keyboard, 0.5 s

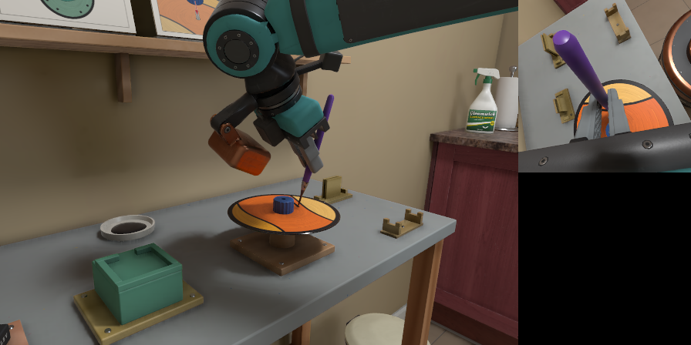R 82 121 547, 44 78 44, 51 19 -84, 10. Camera 265, 1 25 97, 100 -2 0

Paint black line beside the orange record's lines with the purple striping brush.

> d7 s17 x10
